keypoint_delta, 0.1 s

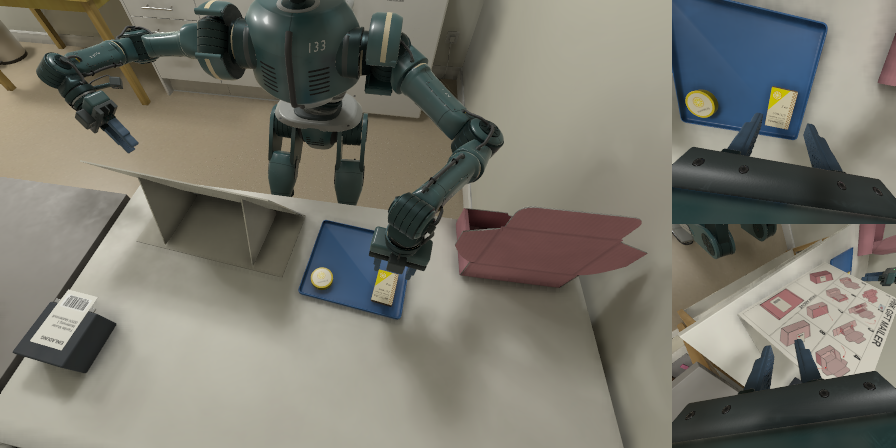R -533 559 615, 57 70 -42, 68 -69 -23, 30. L 117 637 300, 0 100 1, 95 1 -31, 58. Base. Camera 738, -1 83 55, 100 1 0

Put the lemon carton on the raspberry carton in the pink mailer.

R500500500 L491528496500500497501500499 B500500500
